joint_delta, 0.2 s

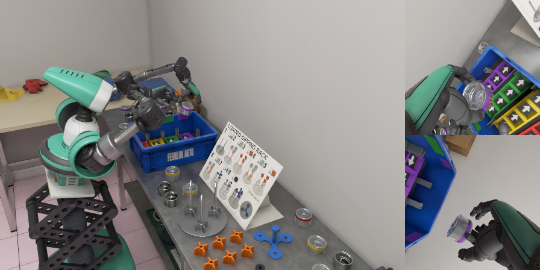R joints 142 16 -96 111 51 -90 21, 542 23 285, 72 -60 -35, 64 77 -1, 75, tips 15 2 124, 24 92 126, 6 92 125, -10 40 66, -21 39 59. L joints 132 1 -83 49 86 -104 32, 592 -3 279, -28 24 -93, -94 14 32, 60, tips 15 -11 124, 24 -85 125, 6 -87 126, -10 -43 56, -22 -42 51. Torso joints 144. Base. Camera -84 -1572 1059, 38 79 -49, 90 -43 1

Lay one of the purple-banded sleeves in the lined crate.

R488506489488484517494499t500500500i500500500m500500500r500500500l500500500 L501498500496500499498486t500481497i499510500m500510498r500500500l500500500 B500500500
